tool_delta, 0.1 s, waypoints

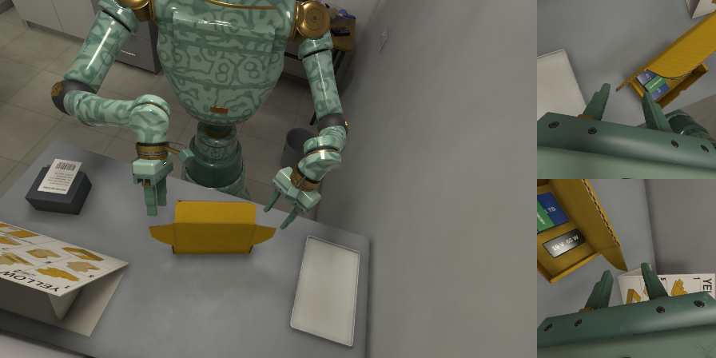R -141 663 343, 10 79 -60, -17 -58 -80, 46. L 152 672 348, -30 90 -30, -69 1 72, 51. Base. Camera 901, 16 82 56, 98 -19 0

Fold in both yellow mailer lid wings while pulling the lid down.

R497503502509502512500 L500501500501500499500 B500500500
